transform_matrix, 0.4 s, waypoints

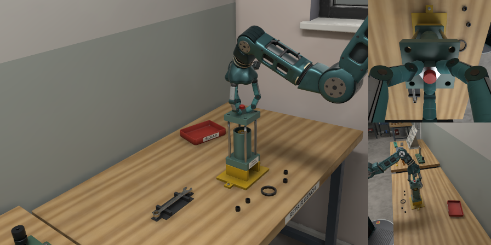R 485 219 247, 0 0 -100, -100 0 0, 19, tips 0 -18 152, 16 9 151, -15 8 151. Base. Camera -562 748 729, 87 -28 -41, -33 -94 -7
matrix: 0.000 -1.000 -0.005 0.485 -1.000 0.000 -0.003 0.219 0.003 0.005 -1.000 0.247; gripper: 0.019; thumb: 0.000 -0.018 0.152; index: 0.016 0.009 0.151; middle: -0.015 0.008 0.151
base: 0.000 0.000 0.000

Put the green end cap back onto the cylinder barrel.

matrix: 0.000 -1.000 -0.003 0.485 -1.000 0.000 -0.002 0.218 0.002 0.003 -1.000 0.243; gripper: 0.036; thumb: 0.000 0.019 0.125; index: -0.027 -0.013 0.111; middle: 0.026 -0.014 0.112
